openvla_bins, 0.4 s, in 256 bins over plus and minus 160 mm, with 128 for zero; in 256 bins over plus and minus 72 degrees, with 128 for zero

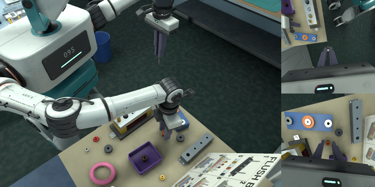R 95 154 807, 2 64 77, 33 72 -61, 34. L 76 -166 833, 2 64 77, -63 -58 51, 10. Base. Camera 745, -2 -64 -77

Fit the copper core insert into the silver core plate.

128 126 126 128 128 128 18 128 128 128 128 128 128 1 128 128 128
